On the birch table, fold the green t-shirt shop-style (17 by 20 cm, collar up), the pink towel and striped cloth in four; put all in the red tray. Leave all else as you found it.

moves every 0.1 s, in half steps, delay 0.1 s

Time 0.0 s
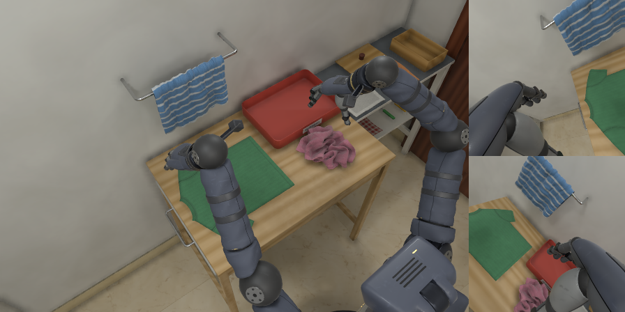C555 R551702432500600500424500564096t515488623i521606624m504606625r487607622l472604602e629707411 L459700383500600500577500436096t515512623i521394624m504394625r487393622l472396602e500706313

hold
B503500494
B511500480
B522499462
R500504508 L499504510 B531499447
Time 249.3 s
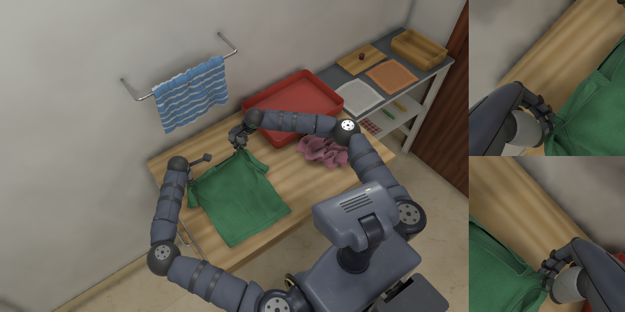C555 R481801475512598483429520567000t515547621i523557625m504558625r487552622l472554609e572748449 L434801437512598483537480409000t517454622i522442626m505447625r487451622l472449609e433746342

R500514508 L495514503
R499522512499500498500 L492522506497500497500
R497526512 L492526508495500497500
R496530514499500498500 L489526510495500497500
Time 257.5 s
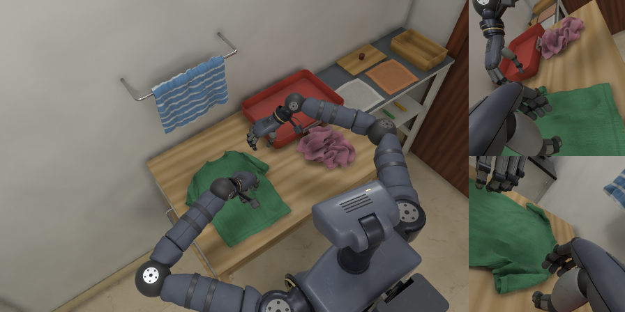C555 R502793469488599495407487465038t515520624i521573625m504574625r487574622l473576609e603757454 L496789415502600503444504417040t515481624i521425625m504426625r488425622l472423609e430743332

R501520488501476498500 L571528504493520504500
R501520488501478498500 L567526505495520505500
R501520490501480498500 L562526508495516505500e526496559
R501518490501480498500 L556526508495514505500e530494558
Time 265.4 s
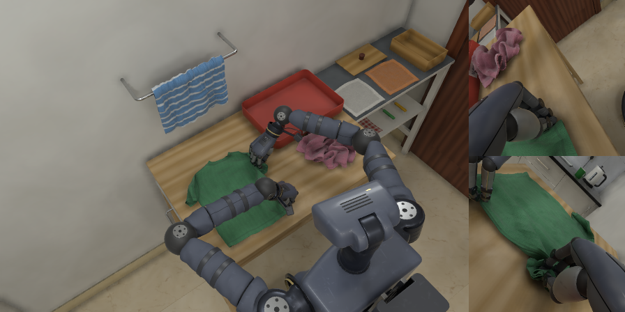C555 R502812464492599493425489435000t514551619i523560626m502557625r487552622l472553609e593767453 L523810415492599493423490437000t514450623i522448626m504450625r487453622l472451610e443749359

L501480502t501510502i499498500m500496500l500494500
L501484502t501516502i498493500m500490501r500489500l500491500
L500490500t501510502i499498500m500496501r500496500l500496500
L498494499t501511500i500493500m500492500r500492500l500494500
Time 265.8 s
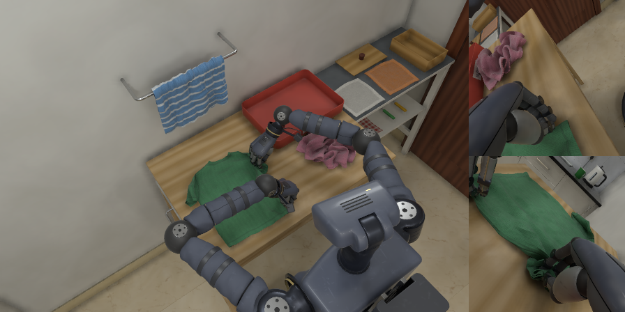C555 R502812464492599493425489435000t514551619i523560626m502557625r487552622l472553609e593767453 L523807415492599494423490437005t515463625i521443626m504442626r487442622l472441610e443748359

L496496499t500503500i500498500m500498500r500498500
L494496500502500499500t500508500i500492500m500492500r500492500l500493500
L494496498t500503500i500497500m500498500r500498500l501496500
L494496498501500498500t500508500i500492500m500492500r500492500l501491500
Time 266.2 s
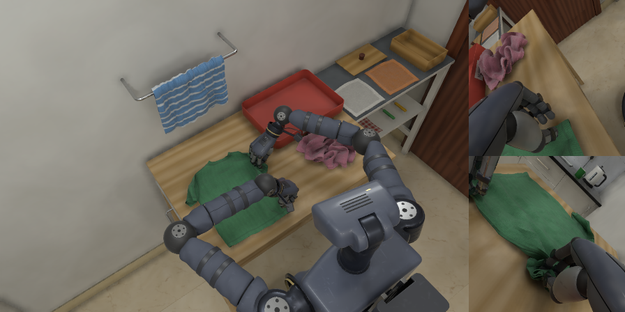C555 R502812464492599493425489435000t514551619i523560626m502557625r487552622l472553609e593767453 L522806415492600494423491437016t515469625i521437626m504437626r487436622l472436610e442747357

L492496498501500498500t500502500i500498500m500498500r500498500l500497500
L492498500t500508500i500493500m500492500r500493500l500492500
L494498498502500499500t500503500i500498500m500498500r500498500l500498500
Lt500507500i500494500m500494500r500494500l500494500
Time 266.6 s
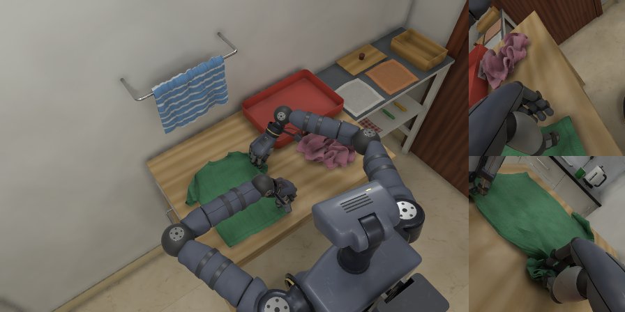C555 R502812464492599493425489435000t514551619i523560626m502557625r487552622l472553609e593767453 L521805415493600495423492437030t515476625i521431626m504430626r487430622l472428610e441748356

L498500499501500498500t500502500i500498500m500498500r500498500l500498500
L498502501t500505500i500495500m500495500r500495500l500495500
L498504501t500502500i500498500m500498500r500498500l500498499
L498510499t500503500i500497500m500497500r500497500l500497499
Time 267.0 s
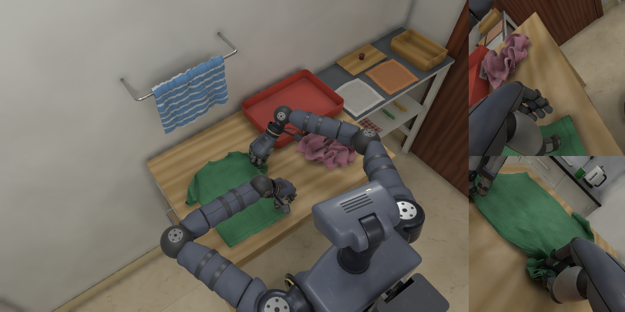C555 R502812464492599493425489435000t514551619i523560626m502557625r487552622l472553609e593767453 L520806415494600496423493437038t515479625i521427626m504427626r487426622l472424610e440748355

L500514500t500503500i500498500m500498500r500498500l500498500
L500518500l500498500
L500520500
L500522500
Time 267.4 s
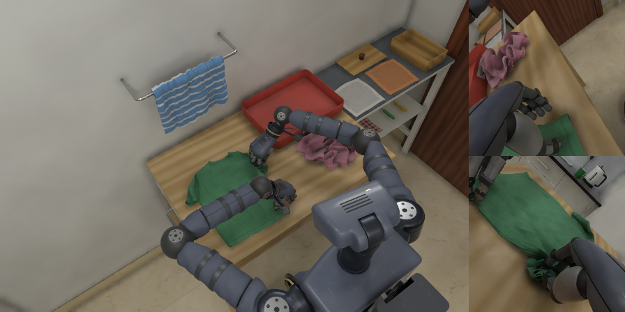C555 R502812464492599493425489435000t514551619i523560626m502557625r487552622l472553609e593767453 L520809415494600496423493437043t515482625i521425626m504424626r487424622l472422609e440750355

L500522500
L500516500
hold
Ri497473488 Li500498500
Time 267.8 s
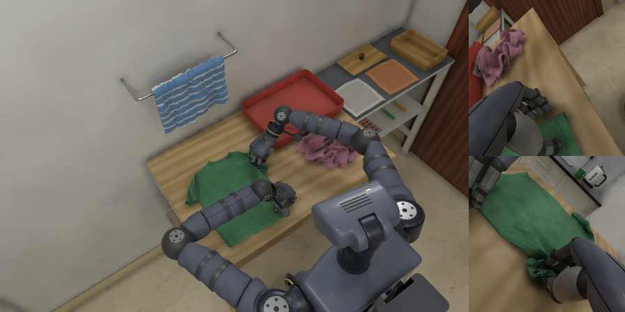C555 R502812464492599493425489435000t514551619i522560626m502557625r487552622l472553609e593767453 L521812415495600496423494437043t515483625i521425625m504425625r487424622l472422609e440752355

hold
Rm503487494 Lt500498500i500501500m501500500r500504500l500504500
Rr500499499l500499500 L500498500t501493499i500503500m500502500r500507500l500507500
L503494503t501486498i500507499m500504499
L505494505t502474493i499514497m500508498r500504500l500504500
